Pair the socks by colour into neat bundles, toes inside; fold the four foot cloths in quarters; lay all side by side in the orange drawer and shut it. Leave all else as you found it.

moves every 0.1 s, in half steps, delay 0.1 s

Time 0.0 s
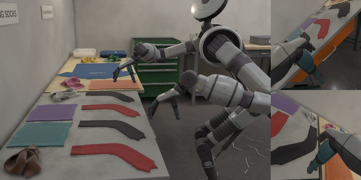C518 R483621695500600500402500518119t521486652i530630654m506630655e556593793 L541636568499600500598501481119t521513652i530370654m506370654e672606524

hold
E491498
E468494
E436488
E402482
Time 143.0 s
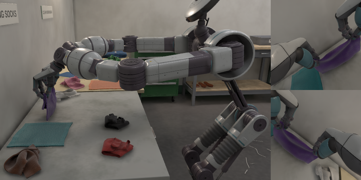C518 R371611629492600498404492474000t522551652i529569655m506566653e493558706 L377611583492600500600508502001t522456655i531434656m506436656e498564512

hold
hold
hold
R498500498
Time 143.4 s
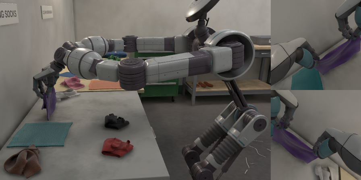C518 R371611629492600498404491474000t522551652i529569655m506566653e493558706 L377611583492600500600508502001t522456655i531434656m506436656e498565512

R498500498
hold
hold
hold
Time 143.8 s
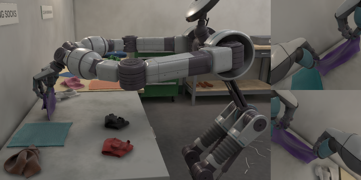C518 R371611629492600498404491474000t522551652i529569655m506566653e493558706 L377611583492600500600508502001t522456655i531434656m506436656e498565512

hold
hold
hold
hold
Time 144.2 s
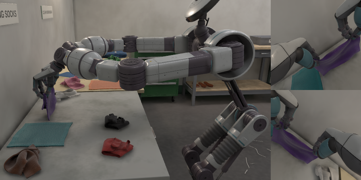C518 R371611629492600498404491474000t522551652i529569655m506566653e493558706 L377611583492600500600508502001t522456655i531434656m506436656e498565512

hold
hold
hold
hold
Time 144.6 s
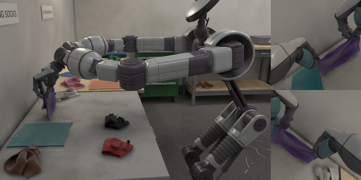C518 R371611629492600498404491474000t522551652i529569655m506566653e493558706 L377611583492600500600508502001t522456655i531434656m506436656e498565512

hold
hold
hold
hold
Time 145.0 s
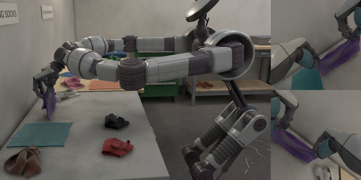C518 R371611629492600498404491474000t522551652i529569655m506566653e493558706 L377611583492600500600508502001t522456655i531434656m506436656e498565512

hold
R516502502 L516502502
R530506504e517498528 L532506504
R535508506500500502500e518496532 L540508505500500502500
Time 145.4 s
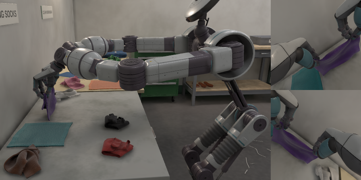C518 R373612629492600498404491474000t522551652i529569655m506566653e494558709 L379612583491600500600509502001t522456655i531434656m506436656e499565509

R534508504 L538510505
R530514504500500502500 L532516504500500502500
R526520503500500502500 L528520503502500502500e509510477
R524522503498500504500 L524520503502500504500e509508477
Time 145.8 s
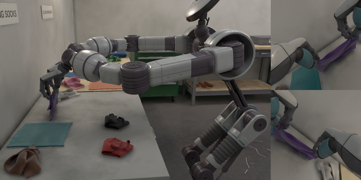C518 R380614630489599498404489474000t522551652i529569655m506566653e498559715 L386614584489599500599511502001t522456655i531434656m506436656e502568503

R522520503 L522520503500502504500
R520522502500500504500 L520522502500502504500
R516528504499500506500 L516528502500500504500
R516534502497498506500 L516534502499500506500
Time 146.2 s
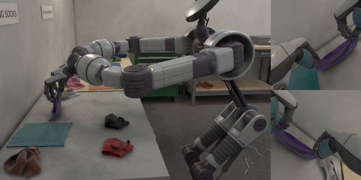C518 R384619631486599497404486475000t522551652i529569655m506566653e501562719 L391619585486599500599514501001t522456655i531433656m506436656e504571500

R518534502497500506500 L516534502499500508500
R520530502497500508500e518516520 L518532502501500508500
R522528503497500510500e518514520 L522530503501500508500
R522526503497500510500 L524526503501500510500
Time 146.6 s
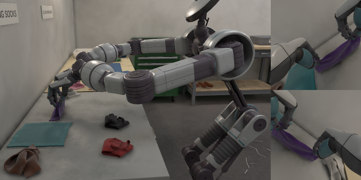C518 R388626631481598495405480475000t522551652i529569655m506566653e504566723 L394626585480598500598520502001t522455655i531433656m506436656e506576497

R524530505497500510500 L526526503499500510500
R524528505497500510500 L524528503499500510500
R526526503497500510500 L524526503501500510500
R526524503497500512500 L526528503501500510500e514522484
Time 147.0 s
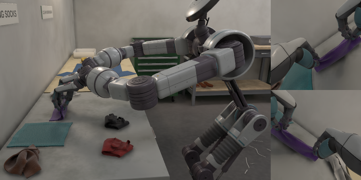C518 R393631632474596493407473475000t522551652i529569655m506566653e509571728 L399631586473596500596527502001t522455655i531433656m506436656e510582493

R526526503499500512500 L526526503499500512500e514520486
R526526503499500510500 L526526503499500512500e516524488
R524522503497500510500 L526522503501500510500e516524488
R516516502 L516514502
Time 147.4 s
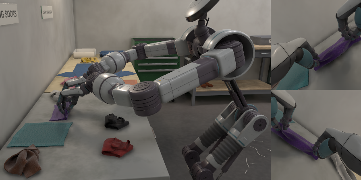C518 R398636632466594491410465476000t522551652i529569655m506566653e514577732 L405637587464593499593536502001t522455655i531433656m506435656e513586490

L506506501500500502500
R500498500
R500502500500500500500
hold
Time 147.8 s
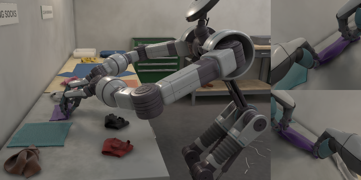C518 R399638632464593490410463476000t522551652i529569655m506566653e515578732 L406638587463593500593537502001t522455655i531433656m506435656e513587490

hold
R500500500500500498500 L500500500500500498500t501482495
R500500500503500494500t500505499i500494498m500500499 L500500500501500494500t501485495i498510496m500505497
R500500500503500492500t500497500i500501499m500505500 L500500500499500492500t500492497i498503497m500499498
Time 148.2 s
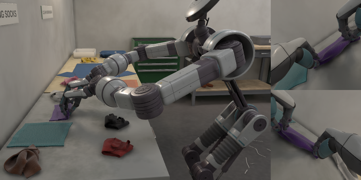C518 R399638632465593490410464476000t522551652i529569655m506566653e514577732 L406638587464593500593536502001t522455655i531433656m506435656e513587490

R500498500501500494500t499495501i500501500m500504501 L500500500499500492500t500494499i499500499m500500499
R502498500501500494500t500491501i500505500m500507502 L500500500501500494500t500498499i500498499m501497499
R502498500503500494500t500494501i500503501m500503501 L502498500501500494500t500497499i500501499
R502498500503500494500t500494500i500505500m500505500 L504498500501500494500t500501499i500498498m500495499
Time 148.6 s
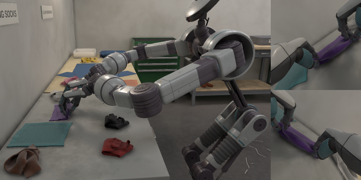C518 R400638633470595492408469476007t521545653i530572654m506572654e513575731 L406638587469595500595531502003t521454654i530429656m506432655e512586491

R504500500501500494500t500499500i500501500m500501500 L502498500500500496500t500499499i500501498m500498499
R504500500501500494500t500496500i500504500m500504500 L502500500498500496500t500502499i500498498m500496499
R504500500t500498500i500502500m500502500 L504498500498500496500m500498500
R504500500500500496500t500495500i500505500m500505500 L504498500500500496500t500506499i499494499m500496500
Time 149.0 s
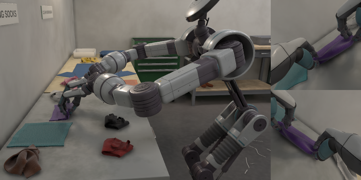C518 R400637633474596493407473475014t521541653i530575655m506575654e513574731 L407638587472596499596528502007t521455653i530428653m506427654e512585491

R506500501500500496500t500499500i500501500m500501500e496488500 L504498500500500496500t500505500i499496501
R504498498t500496500i500504500m500504500 L504500500500500496500t500506500i500495501m500495500
R504498500502500498500t500498500i500502500m500501500 L506498501t500504501
R506500501t500495500i500505500m500505500 L506498501500500498500t500506501i500495501m500494501
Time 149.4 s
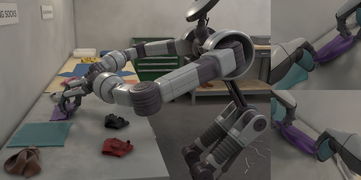C518 R402637633475597493407474475022t521537653i530579655m506579654e512572731 L408638587475597500597525502018t521461653i530423654m506423654e512584491

R506498501500500498500t500499500i500501500m500501500 L506498501t500503500i500498500m500498500
R506496501t500496500i500504500m500504500 L506496501t500505500i500495500m500495500
R508490501t500499500i500501500m500501500 L508492501t500501500i500499500m500499500
R510476501t500495500i500505500m500505500 L510476501t500504500i500496500m500496500e497482496
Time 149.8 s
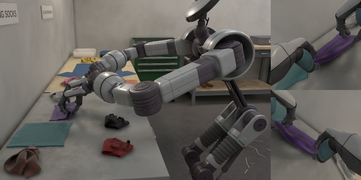C518 R403637633476597494406476475029t521534653i530582655m506582654e513571732 L410637587476597500597524502028t521466653i530418654m506418654e512584490

R510462501t501499500i500501500m500501500 L510462501t500502500i500498500m500498500e497474492
R508456501t501496500i500504500m500504500 L508458501t500505500i500495500m500495500
R504462500500498498500t500499500i500501500m500501500 L504464497500502498500t501501500i500498500m500499500
R500472504500496496500t500495500i500504500m500505500 L500474486500504496500t501504500i500496500m500496500
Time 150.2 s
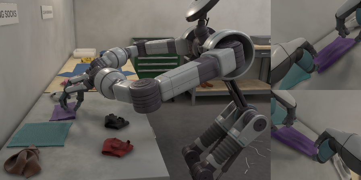C518 R405629633476597494406476475035t522530653i530586655m506586654e514568734 L412629588475597500597525501035t521470653i530414654m506414654e511579489

R495476509500494496500t500498500i500501500m500501500 L495480471498508496500t500502500i500499500m500499500
R490478515501492494500t500495500i500504500m500504500 L495484455499514494500t500505500i500496500m500495500
R490480519503490492500t500499500i500501500m500501500 L493482441501518492500t500502500i500499500m500499500e524470451
R487482523503486490500t500496500i500505500m500504500 L489484424501522488500t500504500i500496500m500496500e529464445
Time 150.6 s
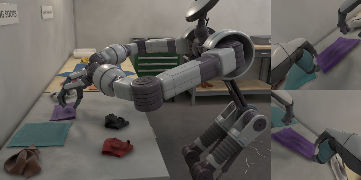C518 R404624636481598493407479470042t521527653i530589655m506589654e514564735 L411625580479598501598521494042t521473653i530411654m506411654e515575481

R483486526505484489500t500497500m500503500 L486488414500526486500t500504500i500496500m500496500e531466445
R478490530506482487500t500497500m500503500 L484492403498528486500e533468448
R478494530506482487500 L484494403498528486500e530470455
R484494518503488492500 L488494436499518492500e519478472
